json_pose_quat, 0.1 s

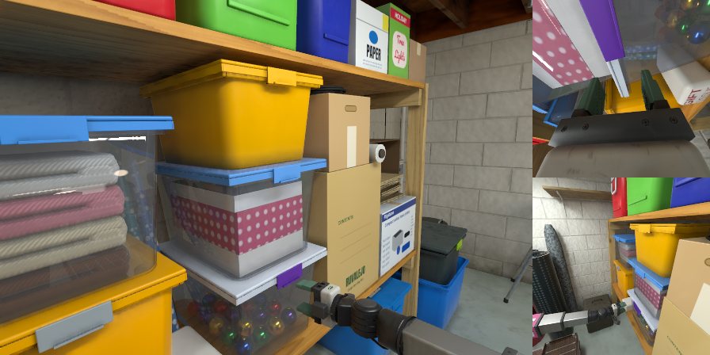R 905 -67 282, 99 9 -5, -6 6 -100, 57. Camera 427 523 749, 71 -69 -16, -70 -71 -4
{"arm": {"position": [0.905, -0.067, 0.282], "rotation": [0.522, -0.520, 0.506, -0.449], "gripper": 0.057}}

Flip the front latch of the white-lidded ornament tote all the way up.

{"arm": {"position": [0.919, -0.080, 0.275], "rotation": [0.515, -0.508, 0.492, -0.485]}}
